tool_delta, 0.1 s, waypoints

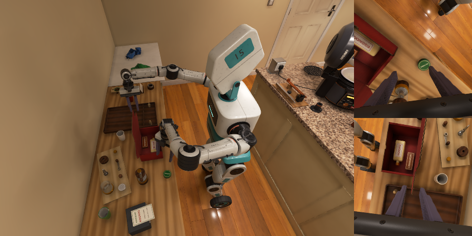R -331 842 874, 4 98 -20, -99 0 -17, 36. L -112 960 560, -14 97 -21, 86 1 -51, 86. Base. Camera 1090, -2 73 68, 100 3 0

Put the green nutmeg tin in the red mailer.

R500500500 L485541553495500485500 B500500500
